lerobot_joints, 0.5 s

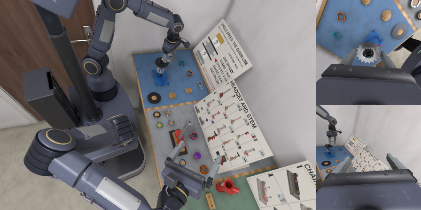R joints -3 -33 -57 101 46 85 57, 252 -439 456, 85 53 -10, 51 -75 43, 110. L joints -33 29 -29 93 -7 63 127, 475 164 203, 0 0 -100, -90 -44 0, 76. Torso joints 550. Base. Camera 32 -515 995, 27 43 -86, 92 -39 9
{"right_j1.pos": -2.6, "right_j2.pos": -32.5, "right_j3.pos": -56.8, "right_j4.pos": 100.5, "right_j5.pos": 46.3, "right_j6.pos": 84.6, "right_j7.pos": 56.6, "right_grip.pos": 100, "left_j1.pos": -33.3, "left_j2.pos": 29.5, "left_j3.pos": -28.9, "left_j4.pos": 93.2, "left_j5.pos": -6.8, "left_j6.pos": 63.0, "left_j7.pos": 126.7, "left_grip.pos": 69, "t1.pos": 550.0, "forward.pos": 0.0, "left.pos": 0.0, "turn_left.pos": 0.0}

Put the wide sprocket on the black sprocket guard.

{"right_j1.pos": -2.6, "right_j2.pos": -32.5, "right_j3.pos": -56.8, "right_j4.pos": 100.6, "right_j5.pos": 46.3, "right_j6.pos": 84.6, "right_j7.pos": 56.6, "right_grip.pos": 100, "left_j1.pos": -30.5, "left_j2.pos": 27.6, "left_j3.pos": -31.1, "left_j4.pos": 101.6, "left_j5.pos": -7.4, "left_j6.pos": 55.4, "left_j7.pos": 126.2, "left_grip.pos": 58, "t1.pos": 550.1, "forward.pos": 0.2, "left.pos": -0.1, "turn_left.pos": 0.0}
